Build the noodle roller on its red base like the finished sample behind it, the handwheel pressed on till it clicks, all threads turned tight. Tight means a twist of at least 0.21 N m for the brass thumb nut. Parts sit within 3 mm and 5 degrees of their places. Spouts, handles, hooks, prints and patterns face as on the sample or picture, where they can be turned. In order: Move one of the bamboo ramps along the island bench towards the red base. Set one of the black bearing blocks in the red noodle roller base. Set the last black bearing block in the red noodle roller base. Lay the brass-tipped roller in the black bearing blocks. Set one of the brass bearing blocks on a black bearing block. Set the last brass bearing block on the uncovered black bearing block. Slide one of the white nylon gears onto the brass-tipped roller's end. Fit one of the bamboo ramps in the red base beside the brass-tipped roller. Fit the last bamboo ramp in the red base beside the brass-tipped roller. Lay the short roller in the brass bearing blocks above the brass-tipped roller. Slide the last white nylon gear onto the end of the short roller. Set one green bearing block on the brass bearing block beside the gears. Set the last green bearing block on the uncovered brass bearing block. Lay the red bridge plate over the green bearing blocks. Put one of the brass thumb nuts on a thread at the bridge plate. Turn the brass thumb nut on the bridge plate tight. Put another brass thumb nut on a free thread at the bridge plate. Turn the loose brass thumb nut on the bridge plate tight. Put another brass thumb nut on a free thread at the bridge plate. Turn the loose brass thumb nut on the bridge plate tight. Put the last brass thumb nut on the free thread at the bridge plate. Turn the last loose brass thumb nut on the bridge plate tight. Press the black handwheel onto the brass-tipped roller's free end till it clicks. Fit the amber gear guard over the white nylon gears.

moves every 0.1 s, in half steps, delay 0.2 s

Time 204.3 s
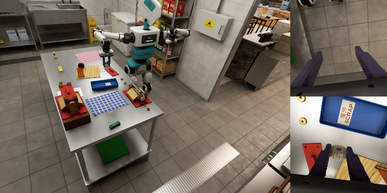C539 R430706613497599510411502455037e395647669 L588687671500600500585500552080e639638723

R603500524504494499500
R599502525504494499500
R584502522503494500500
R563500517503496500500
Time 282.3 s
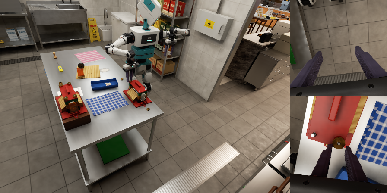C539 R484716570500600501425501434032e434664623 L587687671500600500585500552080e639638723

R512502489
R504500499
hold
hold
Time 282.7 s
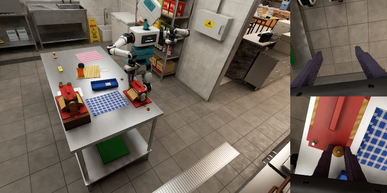C539 R487716568500600500425500434028e437664622 L587687671500600500585500552080e639638723

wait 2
R500500500500546500500
R500500500500592500500
R500500500500606500500
R500500500500604500500
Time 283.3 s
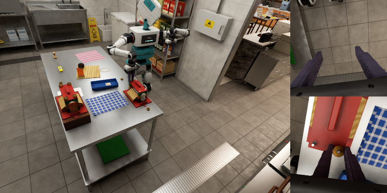C539 R487716568500600500412500453028e437664622 L587687671500600500585500552080e639638723

R500500500500478500500
hold
hold
hold
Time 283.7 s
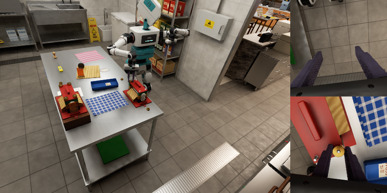C539 R487716568500600500404500473028e437664622 L587687671500600500585500552080e639638723

hold
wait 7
R500500500500536500500
R500500500500574500500
R500500500500590500500
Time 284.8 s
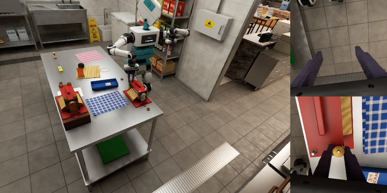C539 R487716568500600500404500472028e437664622 L587687671500600500585500552080e639638723

R500500500500584500500
R500500500500554500500
R500500500500522500500
hold
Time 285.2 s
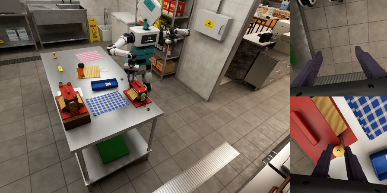C539 R487716568500600500403500526030e438665622 L587687671500600500585500552080e639638723

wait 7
R500500500500498500512
hold
hold
hold
hold
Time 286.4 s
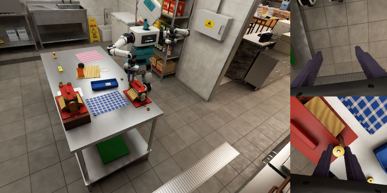C539 R487716568500600500406500535028e438665622 L587687671500600500585500552080e639638723

hold
hold
hold
R500476500
R498452504500498500518
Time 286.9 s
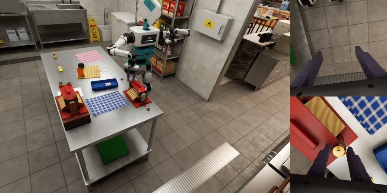C539 R487716568500600500406500534040e438665622 L587687671500600500585500552080e639638723

R490448528500480500500
R480462553500460500500
R472486568500448500500
R468508576501442502500
